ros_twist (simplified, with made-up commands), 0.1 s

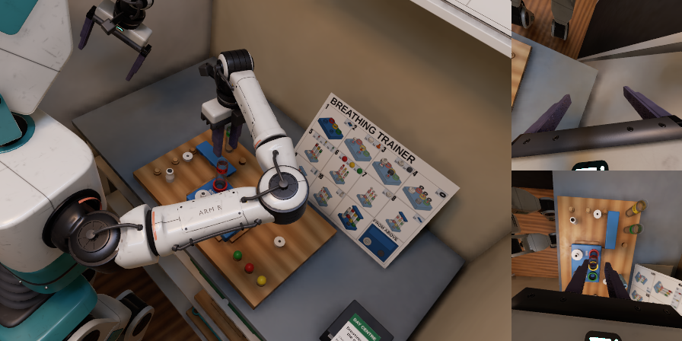R 457 -205 215, 1 0 -100, 96 -30 1, 39. L 454 194 272, -12 44 -89, -30 84 45, 128. Base. Camera -121 -554 993, 57 25 -78, 55 -82 14

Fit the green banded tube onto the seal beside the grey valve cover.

right_twist: {linear: {x: 0.174, y: 0.086, z: -0.057}, angular: {x: 0.00, y: 0.00, z: 0.00}}
right_gripper: {position: 0.044}
left_twist: {linear: {x: 0.000, y: 0.000, z: 0.000}, angular: {x: 0.00, y: 0.00, z: 0.00}}
left_gripper: {position: 0.128}
cmd_vel: {linear: {x: 0.000, y: 0.000}, angular: {z: 0.00}}
